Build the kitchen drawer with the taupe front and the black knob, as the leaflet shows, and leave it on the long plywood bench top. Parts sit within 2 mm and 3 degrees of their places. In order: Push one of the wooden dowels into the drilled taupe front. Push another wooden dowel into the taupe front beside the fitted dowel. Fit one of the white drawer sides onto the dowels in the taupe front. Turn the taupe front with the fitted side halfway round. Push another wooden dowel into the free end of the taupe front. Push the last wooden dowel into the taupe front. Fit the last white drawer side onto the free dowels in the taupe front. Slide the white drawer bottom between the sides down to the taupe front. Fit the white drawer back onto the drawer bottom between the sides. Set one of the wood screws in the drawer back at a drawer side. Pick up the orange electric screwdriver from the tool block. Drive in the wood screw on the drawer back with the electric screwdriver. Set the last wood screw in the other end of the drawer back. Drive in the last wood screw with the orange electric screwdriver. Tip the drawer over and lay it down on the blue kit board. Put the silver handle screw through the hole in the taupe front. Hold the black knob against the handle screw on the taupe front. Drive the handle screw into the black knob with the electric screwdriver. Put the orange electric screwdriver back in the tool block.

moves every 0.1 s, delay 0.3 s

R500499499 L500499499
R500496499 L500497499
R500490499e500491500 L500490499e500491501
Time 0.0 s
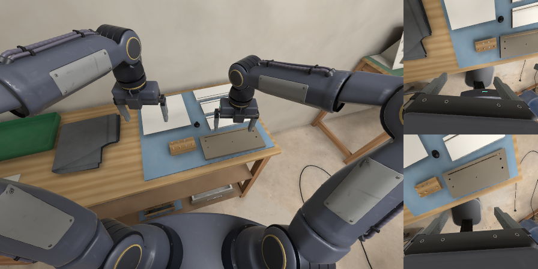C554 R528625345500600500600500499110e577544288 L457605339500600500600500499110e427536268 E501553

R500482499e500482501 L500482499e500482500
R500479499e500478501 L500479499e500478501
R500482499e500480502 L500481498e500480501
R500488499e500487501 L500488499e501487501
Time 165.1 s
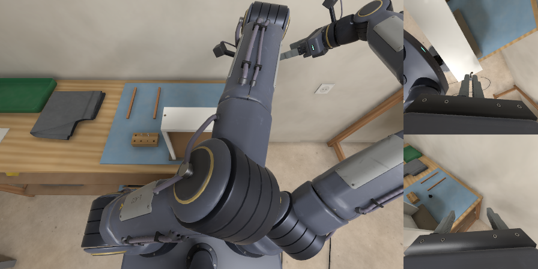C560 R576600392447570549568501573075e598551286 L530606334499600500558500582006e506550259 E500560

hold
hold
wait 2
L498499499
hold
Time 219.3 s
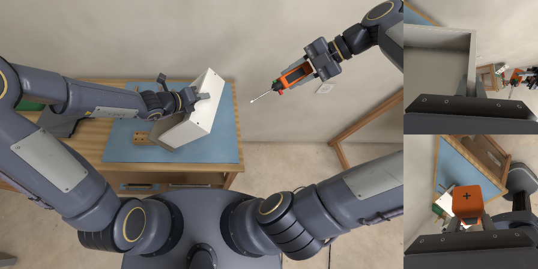C560 R570602357438578505550545426042e598547276 L505624359570544556561422486015e428539287 E500560

R517504503492508502500 L507512511500491508500e573500488
R521505504491510502500 L515517506499494512500e586506479
R527507505489512502500 L525522501499498515500e591517475
R530508505487513502500 L529526498499500517500e583526476
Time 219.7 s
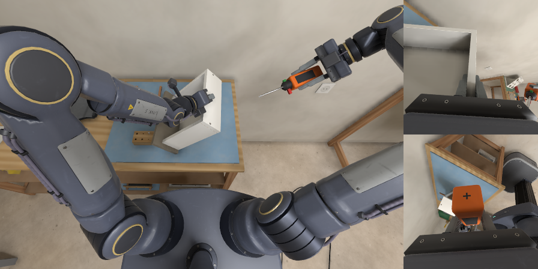C560 R580605359436577503537534414042e601551281 L509630364553549569570429496015e451536288 E500560

R529508505487513502500 L528528497500501518500e570533478
R528507505487513503500 L526531497500501518500e560536481
R527508505488513503500 L524532497499501517500e549538485
R522517504490511502500 L522534497499501518500
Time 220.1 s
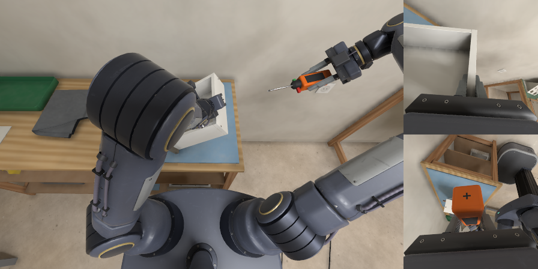C560 R591609362434575501521520404042e604558287 L518639367537558572584446500015e488542277 E500560

R515528502493507501500 L519536496499501518500
R507523501 L516537497499501518500
R501509499499501500500 L513538498499501518500
L509531498499502515500e515529508
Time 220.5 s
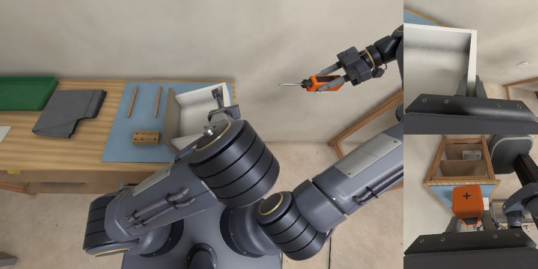C560 R603614364431573500503503400042e608566293 L529653367520566572595470501015e512559268 E500560

L505521498500502510500e508518510
L502511498499502505500e501506512
R499498499 L500504499e499502509
Le497498508
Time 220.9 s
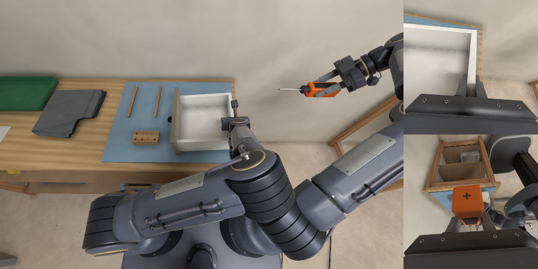C560 R605621365431572500500500400042e609569295 L535669366502569572600495501015e524575267 E500560

hold
hold
L499499498
hold
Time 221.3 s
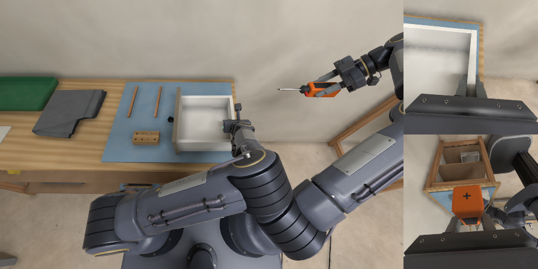C560 R605621365431572500500500400042e609570295 L536673366499569573600500501015e525578268 E500560

hold
hold
R498498499
hold
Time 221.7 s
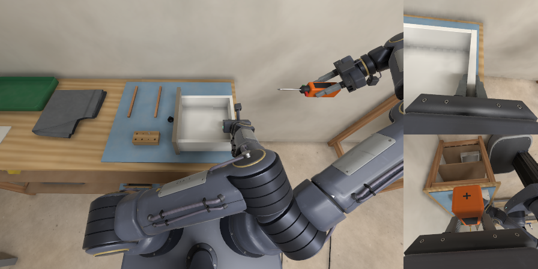C560 R605621365431572500500500400042e609570295 L536673366500569572600500500015e524577269 E500560

hold
hold
hold
L499501500499500500525
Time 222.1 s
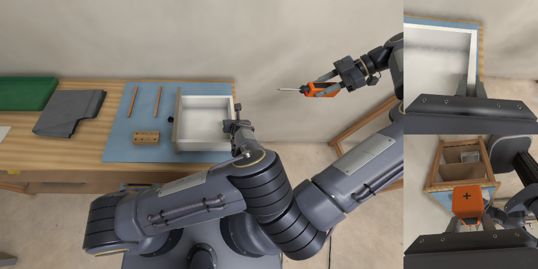C560 R604621365431572500500500400042e609570295 L536673366500569572600500500015e524577268 E500560

hold
L499501499
R499498499
hold
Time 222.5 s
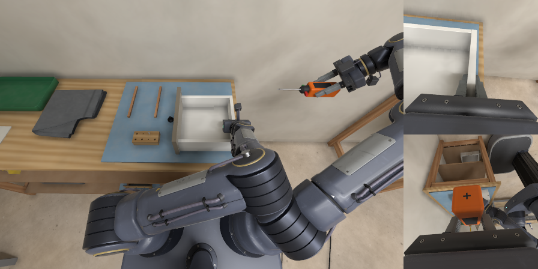C560 R604621365431572500500500400042e609570295 L536673366500569572600500500015e524577269 E500560

hold
hold
L499488499
L499473499e485474505
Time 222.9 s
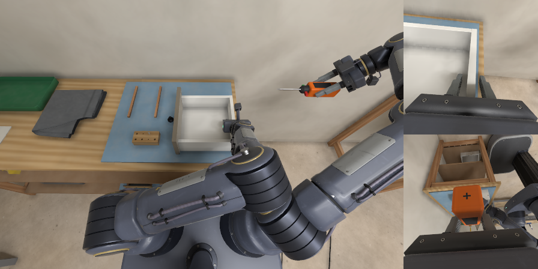C560 R604620365431572500500500400042e609570295 L536673366500570572600500500040e524577270 E500560

L499465499e479468506
L498463499501500499481e477468505
L496465499499499499500e475469506
L493465499498498498500e472468509
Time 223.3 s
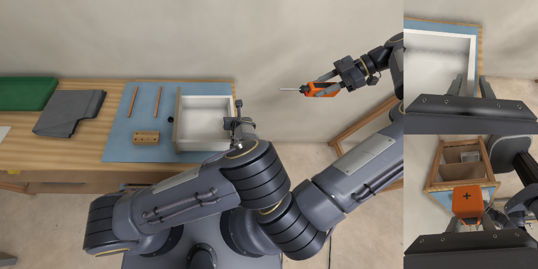C560 R604621365431572500500500400042e609570295 L536666366500570572600500500040e521572270 E500560

L484476496494495494500e468470514
L474489495491492491500e464473520
L469496494489491489500e458475527
L469498494488491488500e453477529
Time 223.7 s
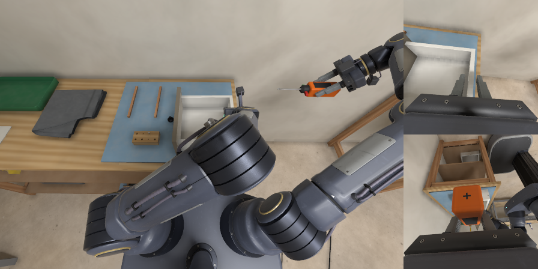C560 R604620365431572500500500400042e609570295 L534652366501571570600497502021e510558273 E500560

L469497494488490488500
L469497494488490488500
L469497493488490488500e444488527
L470497494488491489500e442492525
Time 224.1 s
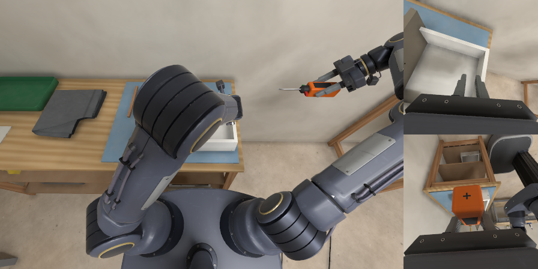C560 R605620365431572500500500400042e609569295 L522650364505582558597482517021e493547282 E500560

L469497494488491488500e440497523
L470497493488490488500e439501520
L470496494488490488500e440504516
L470496494488491489500e442508512
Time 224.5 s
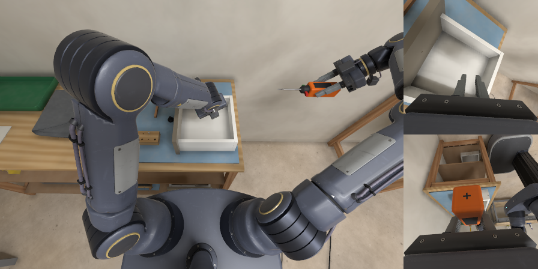C560 R605620365431572500500500400042e610569295 L509649362512589544589471535021e470541292 E500560

L470497494488491489500e444511509
L469496494488490488500e445513505
L470496495488490488500e449514502
L470496494488490488500e451517499
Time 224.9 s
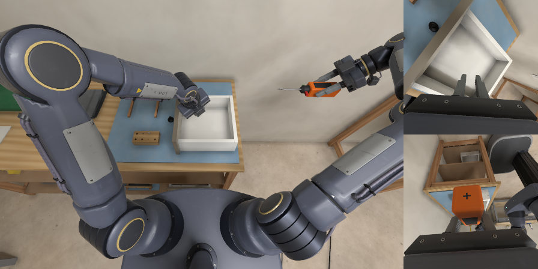C560 R605620365431572500500500400042e610569295 L497647359523593530577464553021e444542298 E500560

L470496494488490488500e452518497
L470496494488490488500e455519494
L470496495488491488500e458521493
L470495495488491488500e460523491
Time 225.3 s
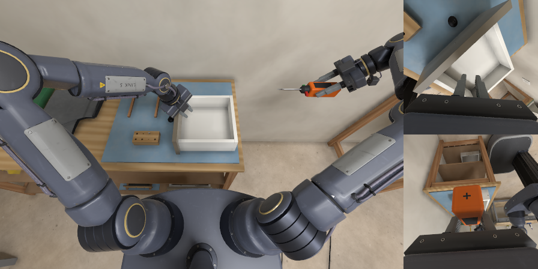C560 R605620365431572500500500400042e610570295 L485646357535592518561463569021e422547298 E500560

L470495495488490488500e461525490
L470495495488490488500e463526489
L470495495488490488500e465528488
L470495495488490488500e467530487
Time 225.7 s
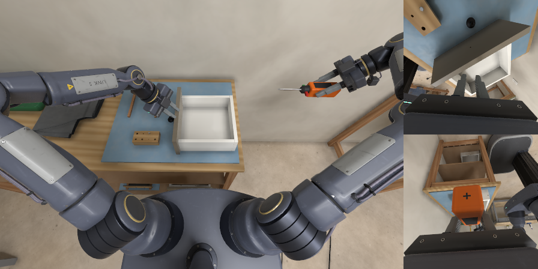C560 R605620365431572500500500400042e610570295 L472644355550586508544467583021e404556294 E500560

L470495495488491489500e469532487
L470494496488491488500e471534486
L471494496488490488500e474534486
L470495495487490488500e476536485
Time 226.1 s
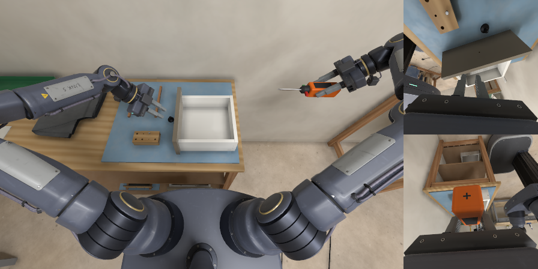C560 R605620365431572500500500400042e610570295 L460642353563577502526476594021e389567288 E500560

L472497496489491489500e480534487
L475502496490492490500e483534488
L481515497492494493500e486537493
L488530498495496495500e488545497
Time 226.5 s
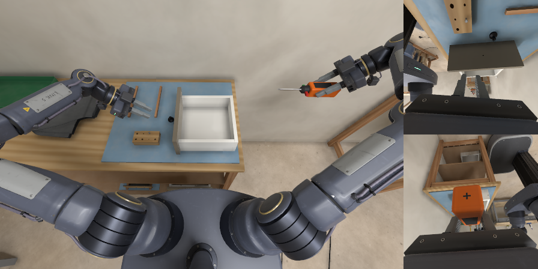C560 R605620365431572500500500400042e610570295 L447639352576565499509491599021e377581281 E500560

L495543499e490554499
L498549499e493561500
Re502502500 L499545499500500500500e498549501
L500536499e501530502
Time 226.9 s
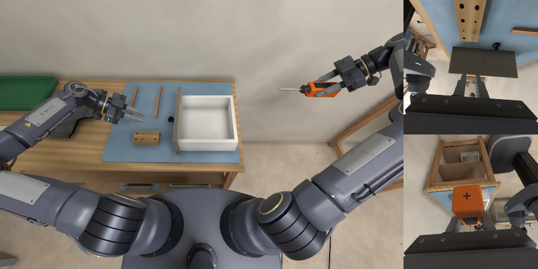C560 R605620365431572500500500400042e610570295 L440648351582557499501500600021e371597277 E500560

L501521499
hold
hold
hold
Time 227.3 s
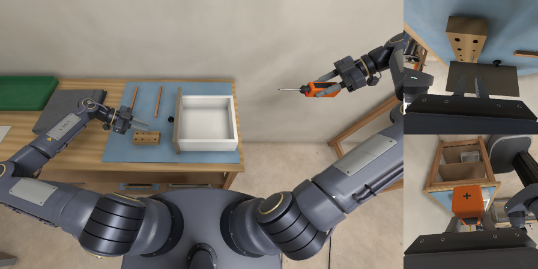C560 R605620365431572500500500400042e611570295 L440666351582557499501500600021e369618277 E500560

hold
hold
L499499499
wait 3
L500507500
L500514500
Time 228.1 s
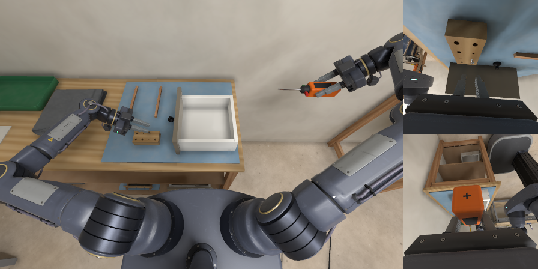C560 R605620365431572500500500400042e611570295 L440667351582557499501500600021e369619278 E500560

L500516499
L500513499500500501500
L500511499
L500508499
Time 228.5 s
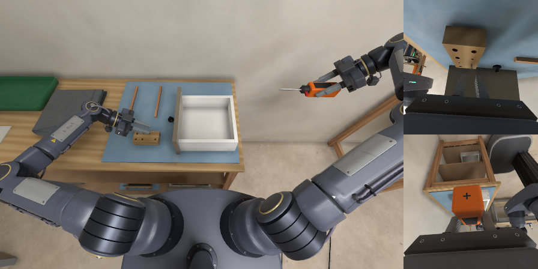C560 R605620365431572500500500400042e611570295 L440671351582557499501500600021e370620278 E500560

L500504499
L500501499
hold
L500499499500500500479
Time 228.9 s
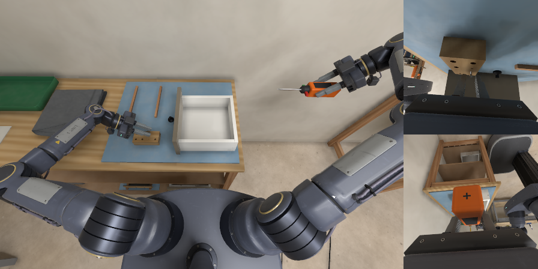C560 R605620365431572500500500400042e611570295 L440675351582558499501500600021e370623278 E500560

hold
hold
hold
hold
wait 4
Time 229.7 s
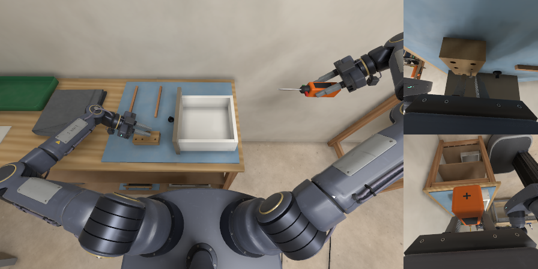C560 R605620365431572500500500400042e611570295 L440675351582558499501500600014e370623279 E500560

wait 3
L500481499
L500463499
L503459499500500502500
L507466501500500505500
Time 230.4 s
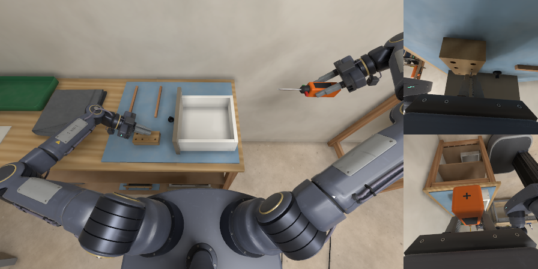C560 R605620365431572500500500400042e611570295 L440675351582558499501501600006e370623279 E500560

L513477503500500511500
L517487504500500516500
L520491505501500518500
L520492505501500518500
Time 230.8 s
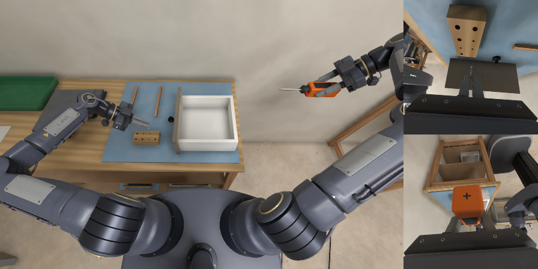C560 R605620365431572500500500400042e611570295 L442659352578563499500500600006e370613279 E500560

L520492504500500518500
L520491505500499519500
L519491505501499519500
L519490505501500519500
